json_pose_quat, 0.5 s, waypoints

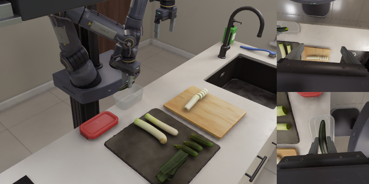R 344 -120 113, 0 0 -100, -100 -4 0, 23. L 346 137 300, 0 0 -100, 0 100 0, 110. Camera 1047 -877 784, -53 63 -57, 75 66 4
{"right": {"position": [0.344, -0.120, 0.113], "rotation": [0.002, 0.722, -0.691, 0.002], "gripper": 0.023}, "left": {"position": [0.346, 0.137, 0.300], "rotation": [0.001, 0.000, -1.000, 0.000], "gripper": 0.110}}

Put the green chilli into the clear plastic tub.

{"right": {"position": [0.344, -0.106, 0.039], "rotation": [0.001, 0.722, -0.692, 0.002], "gripper": 0.020}}
